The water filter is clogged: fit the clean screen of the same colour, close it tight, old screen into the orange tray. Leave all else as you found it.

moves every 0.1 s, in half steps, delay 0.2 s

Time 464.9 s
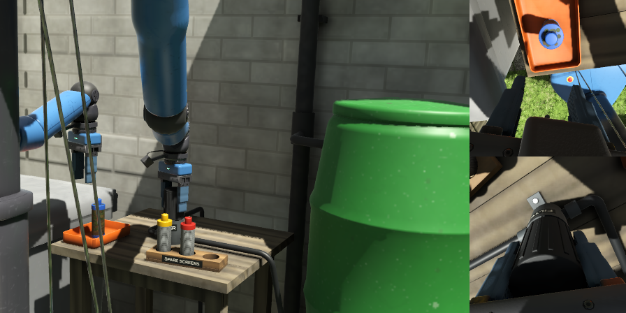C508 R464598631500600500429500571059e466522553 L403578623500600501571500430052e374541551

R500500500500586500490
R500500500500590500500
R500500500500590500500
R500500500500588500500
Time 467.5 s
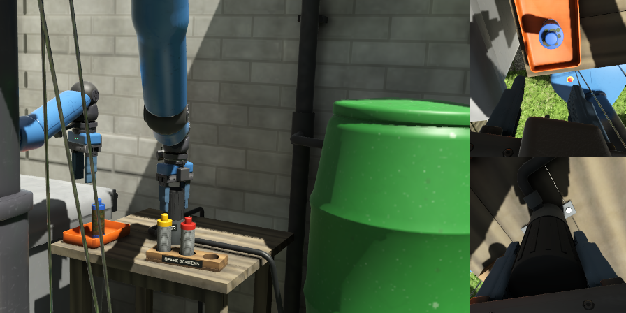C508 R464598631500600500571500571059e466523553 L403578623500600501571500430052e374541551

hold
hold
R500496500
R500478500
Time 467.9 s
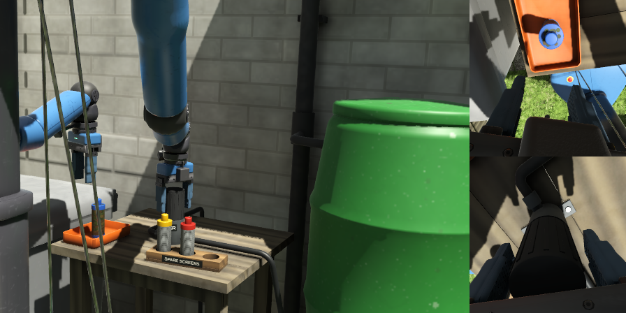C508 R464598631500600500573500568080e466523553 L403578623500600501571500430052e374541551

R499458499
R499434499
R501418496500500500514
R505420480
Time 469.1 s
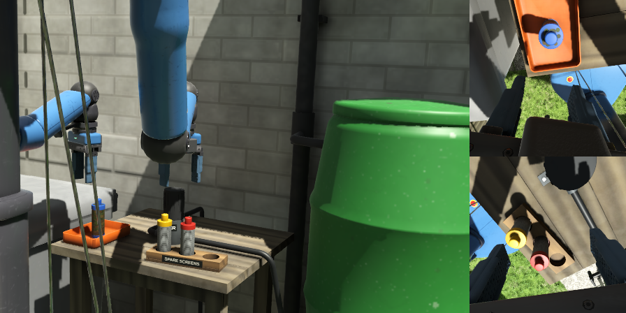C508 R470574608500600500574500567094e468535532 L403578623500600501571500430052e374541551

hold
R500500500
hold
hold
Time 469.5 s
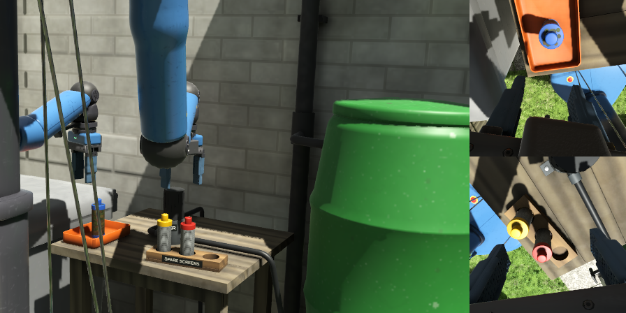C508 R471575605500600500574500567094e469537528 L403578623500600501571500430052e374541551

hold
hold
hold
hold
hold
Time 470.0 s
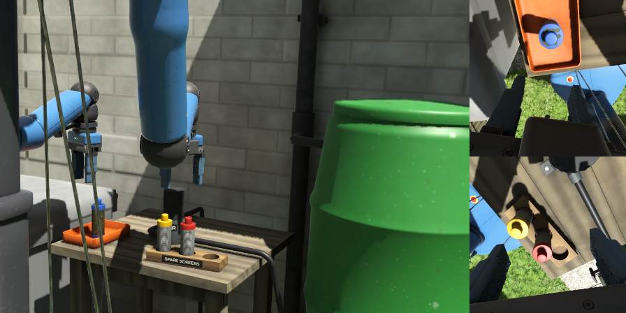C508 R471575605500600500574500567094e469537528 L403578623500600501571500430052e374541551

hold
hold
hold
hold
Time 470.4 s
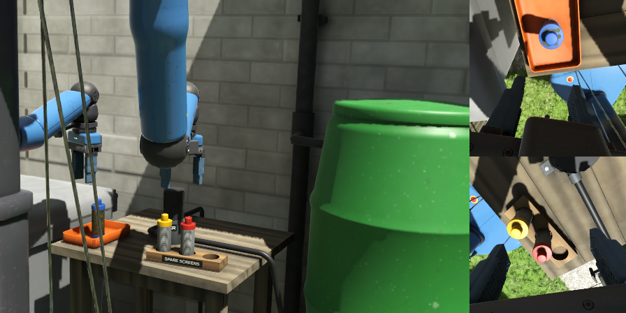C508 R471575605500600500574501567094e469537528 L403578623500600501571500430052e374541551

hold
hold
hold
hold
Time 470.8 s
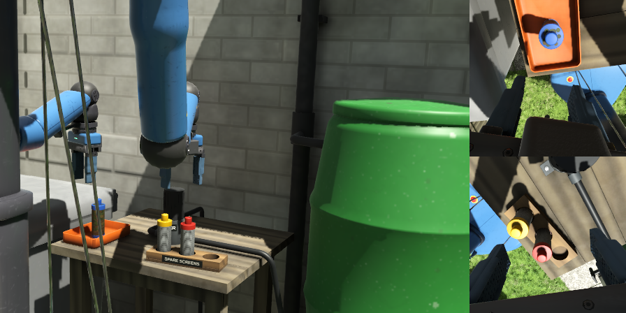C508 R471575605500600500574500567094e469537528 L403578623500600501571500430052e374541551

done
